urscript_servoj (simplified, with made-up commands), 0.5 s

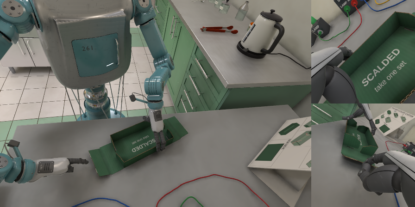R joints 54 54 -59 74 117 -62 -63, 494 -276 28, -13 24 -96, 42 89 17, 0, tips 33 78 95, 29 110 121, 5 40 64. L joints 42 16 -46 99 19 -82 41, 518 65 28, -8 -6 -99, -98 16 7, 96, tips 16 35 107, 21 -130 107, 4 -130 109. Torso joints 307. Base. Camera 824 -227 695, -50 46 -74, 55 82 14
right: servoj([0.9443, 0.9360, -1.0238, 1.2914, 2.0347, -1.0803, -1.0997])
right: rq_move(255)
right: set_thumb([0.033, 0.078, 0.095])
right: set_index([0.029, 0.110, 0.121])
right: set_middle([0.005, 0.040, 0.064])
left: servoj([0.7290, 0.2853, -0.8015, 1.7243, 0.3275, -1.4391, 0.7096])
left: rq_move(0)
left: set_thumb([0.016, 0.035, 0.107])
left: set_index([0.021, -0.130, 0.107])
left: set_middle([0.004, -0.130, 0.109])
set_torso([0.307])
set_base([0.000, 0.000, 0.0000])

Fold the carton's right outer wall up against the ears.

right: servoj([0.8520, 0.8287, -0.9726, 1.1025, 2.1586, -1.1078, -1.1758])
right: set_index([0.029, 0.111, 0.121])
right: set_middle([0.005, 0.041, 0.064])
left: servoj([0.7146, 0.2925, -0.8058, 1.7236, 0.3089, -1.4085, 0.7118])
left: set_thumb([0.013, 0.030, 0.111])
left: set_index([0.021, -0.129, 0.107])
left: set_middle([0.004, -0.130, 0.108])
set_base([0.000, 0.000, 0.0002])
